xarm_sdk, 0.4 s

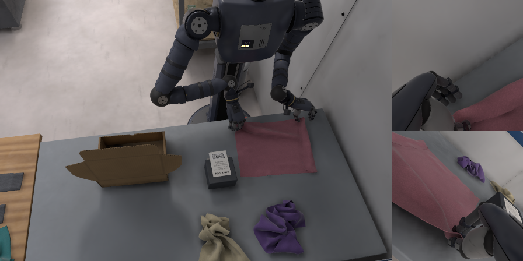R 311 -53 24, 16 3 -99, 97 16 17, 0, tips 17 42 124, 22 52 126, 7 47 125, -13 47 122, -27 49 109. L 315 283 28, 22 30 -93, -13 -94 -33, 40, tips 16 -19 124, 21 -74 126, 4 -74 125, -12 -75 121, -28 -77 109. Base. Camera 956 -385 1196, -48 10 -87, 15 99 3
right.set_servo_cartesian([310.8, -52.7, 24.0, 170.4, 0.0, 99.4])
right.set_gripper_position(0)
right.move_thumb(17.4, 42.3, 124.3)
right.move_index(22.3, 52.2, 126.2)
right.move_middle(7.3, 46.9, 125.4)
right.move_ring(-12.7, 46.6, 122.0)
right.move_little(-27.2, 48.9, 109.3)
left.set_servo_cartesian([315.4, 282.6, 27.8, -160.4, -9.8, -11.1])
left.set_gripper_position(353)
left.move_thumb(15.6, -19.1, 124.2)
left.move_index(21.1, -74.0, 125.7)
left.move_middle(4.0, -74.0, 125.4)
left.move_ring(-12.4, -74.6, 121.4)
left.move_little(-27.7, -76.7, 109.2)
base.move(0.0, 0.0, 0.0)

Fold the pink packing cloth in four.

right.set_servo_cartesian([310.9, -52.7, 23.7, 170.5, -0.1, 99.4])
right.move_thumb(19.5, 75.4, 106.3)
right.move_index(18.8, 30.8, 116.0)
right.move_middle(4.8, 38.3, 120.4)
right.move_ring(-12.7, 47.0, 121.9)
right.move_little(-27.1, 49.1, 109.3)
left.set_servo_cartesian([328.9, 281.2, 76.5, -163.7, -6.2, -17.9])
left.set_gripper_position(356)
left.move_thumb(14.7, -19.0, 124.2)
left.move_index(20.8, -74.6, 125.7)
left.move_middle(3.9, -73.9, 125.6)
left.move_ring(-12.3, -74.5, 121.2)
left.move_little(-27.7, -76.8, 109.2)
base.move(-0.1, 0.0, 0.0)
